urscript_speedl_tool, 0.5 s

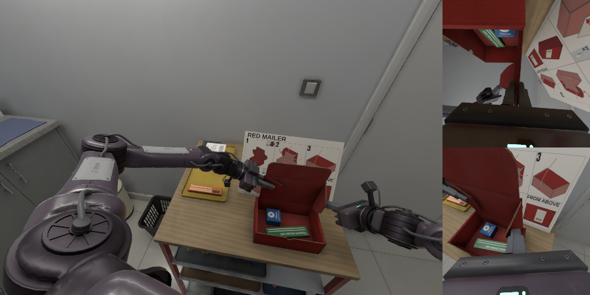R 368 534 362, -21 64 74, 96 -1 29, 0. L 187 536 453, 90 42 -13, 18 -8 98, 8. Base. Head 40 38. Camera 1571, 0 62 79, 100 0 0

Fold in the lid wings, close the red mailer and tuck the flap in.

speedl(in_tool([-0.055, -0.045, 0.002, 0.00, 0.00, 0.00]), a=5) # right
rq_move(255) # right
speedl(in_tool([0.009, -0.058, 0.006, -0.24, 0.01, 0.51]), a=5) # left
rq_move(244) # left
set_base([0.000, 0.000, 0.000])
set_head([0.00, 0.00])
